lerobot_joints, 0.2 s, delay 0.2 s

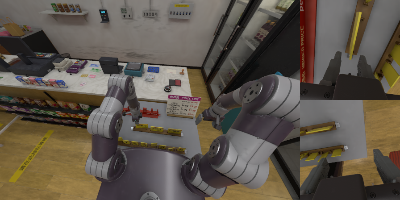R joints 24 10 14 121 1 34 -25, 345 -311 324, 1 1 -100, 0 -100 -1, 94. L joints -5 39 28 103 -1 10 -82, 404 159 139, 0 0 -100, -100 -4 0, 36. Torso joints 979. Base. Camera 19 7 914, 63 7 -78, 11 -99 0
{"right_j1.pos": 23.6, "right_j2.pos": 10.1, "right_j3.pos": 14.5, "right_j4.pos": 121.3, "right_j5.pos": 1.1, "right_j6.pos": 33.5, "right_j7.pos": -24.5, "right_grip.pos": 100, "left_j1.pos": -5.0, "left_j2.pos": 38.7, "left_j3.pos": 27.8, "left_j4.pos": 102.9, "left_j5.pos": -1.0, "left_j6.pos": 10.4, "left_j7.pos": -81.7, "left_grip.pos": 38, "t1.pos": 978.5, "forward.pos": 0.0, "left.pos": 0.0, "turn_left.pos": 0.0}

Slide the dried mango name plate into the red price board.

{"right_j1.pos": 24.9, "right_j2.pos": 10.7, "right_j3.pos": 14.4, "right_j4.pos": 120.5, "right_j5.pos": 0.1, "right_j6.pos": 33.7, "right_j7.pos": -25.0, "right_grip.pos": 100, "left_j1.pos": -5.0, "left_j2.pos": 40.0, "left_j3.pos": 28.2, "left_j4.pos": 102.0, "left_j5.pos": -0.7, "left_j6.pos": 9.3, "left_j7.pos": -81.9, "left_grip.pos": 38, "t1.pos": 978.6, "forward.pos": 0.1, "left.pos": 0.0, "turn_left.pos": 0.0}
